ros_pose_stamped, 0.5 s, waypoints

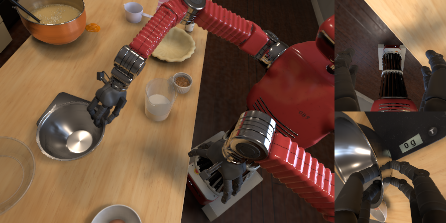R 731 -305 117, 52 6 -85, -85 -10 -52, 0, tips 18 -8 146, 18 6 145, -18 5 145, -18 -8 146. L 549 39 197, 0 0 -100, 0 -100 0, 126, tips 18 74 147, 18 -74 147, -18 -74 147, -18 74 147. Camera 839 71 784, -41 -37 -83, -82 55 16
right_pose: {position: {x: 0.7310, y: -0.3053, z: 0.1165}, orientation: {x: -0.719, y: 0.641, z: -0.178, w: 0.203}}
right_gripper: {position: 0.0000}
right_thumb: {thumb_x: 0.0182, thumb_y: -0.0076, thumb_z: 0.1456}
right_index: {index_x: 0.0184, index_y: 0.0058, index_z: 0.1453}
right_middle: {middle_x: -0.0184, middle_y: 0.0051, middle_z: 0.1450}
right_ring: {ring_x: -0.0184, ring_y: -0.0078, ring_z: 0.1459}
left_pose: {position: {x: 0.5494, y: 0.0393, z: 0.1968}, orientation: {x: 1.000, y: 0.000, z: -0.001, w: 0.000}}
left_gripper: {position: 0.1261}
left_thumb: {thumb_x: 0.0184, thumb_y: 0.0740, thumb_z: 0.1466}
left_index: {index_x: 0.0184, index_y: -0.0740, index_z: 0.1466}
left_middle: {middle_x: -0.0184, middle_y: -0.0740, middle_z: 0.1466}
left_ring: {ring_x: -0.0184, ring_y: 0.0741, ring_z: 0.1465}

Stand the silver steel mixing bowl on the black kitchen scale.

right_pose: {position: {x: 0.7271, y: -0.4267, z: 0.1100}, orientation: {x: -0.734, y: 0.619, z: -0.180, w: 0.212}}
right_thumb: {thumb_x: 0.0182, thumb_y: 0.0164, thumb_z: 0.1306}
right_index: {index_x: 0.0184, index_y: -0.0262, index_z: 0.1243}
right_middle: {middle_x: -0.0184, middle_y: -0.0239, middle_z: 0.1260}
right_ring: {ring_x: -0.0184, ring_y: 0.0263, ring_z: 0.1228}
left_pose: {position: {x: 0.5487, y: 0.0392, z: 0.1974}, orientation: {x: 1.000, y: 0.000, z: 0.000, w: 0.000}}
